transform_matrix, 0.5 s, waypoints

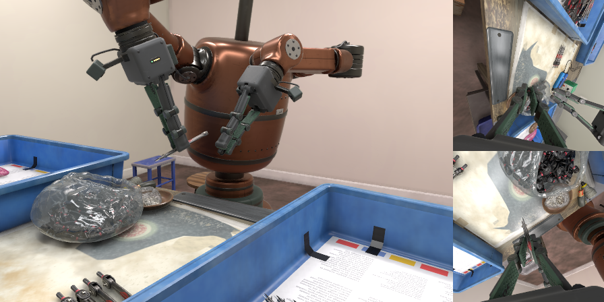R 566 -550 171, 3 37 -93, -100 7 0, 12. L 557 -428 149, 9 -68 -73, 18 -71 68, 10. Camera 1136 -856 289, -79 58 -21, 59 81 1
right matrix: -0.064 -0.998 0.027 0.566 -0.925 0.069 0.374 -0.550 -0.375 -0.001 -0.927 0.171; gripper: 0.012
left matrix: 0.979 0.183 0.090 0.557 0.194 -0.711 -0.676 -0.428 -0.060 0.680 -0.731 0.149; gripper: 0.010

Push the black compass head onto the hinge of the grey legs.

right matrix: -0.064 -0.998 0.026 0.566 -0.925 0.069 0.374 -0.550 -0.375 -0.001 -0.927 0.171; gripper: 0.000
left matrix: 0.999 0.007 -0.035 0.573 -0.028 -0.442 -0.896 -0.428 -0.022 0.897 -0.442 0.194; gripper: 0.000
